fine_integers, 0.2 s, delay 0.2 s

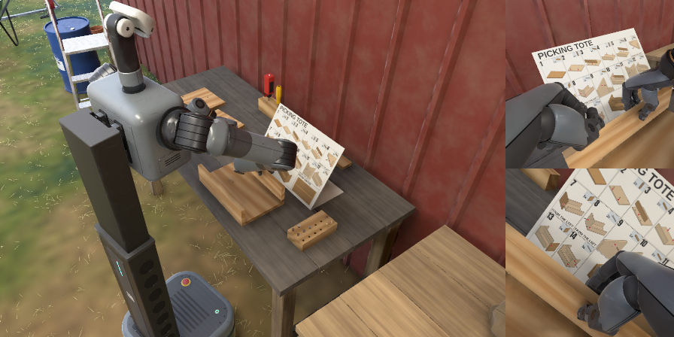R 527 -64 869, 2 4 -100, 99 -12 1, 11, tips 17 32 123, 25 60 125, 6 59 124, -14 58 120. L 514 99 954, -9 -49 -87, -89 43 -15, 0, tips 38 -63 102, 25 -43 65, 6 -40 65, -13 -38 60. Base. Camera -457 -973 2048, 54 53 -66, 69 -72 -1
52676,-6391,86933,-23386,-20710,-598,1088,1730,3225,12298,2467,5993,12459,560,5933,12380,-1361,5832,11973,51368,9860,95408,14146,-23521,5496,0,3751,-6324,10213,2476,-4253,6471,560,-4012,6490,-1302,-3761,5967,0,0,0

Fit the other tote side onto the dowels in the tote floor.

52651,-6448,88717,-23385,-20712,-598,1404,1728,3089,12308,2468,6110,12465,560,6051,12387,-1366,6040,11982,52101,6733,93351,14142,-23506,5484,0,3674,-6420,10219,2476,-4225,6449,560,-3975,6524,-1324,-3746,5915,7,0,9
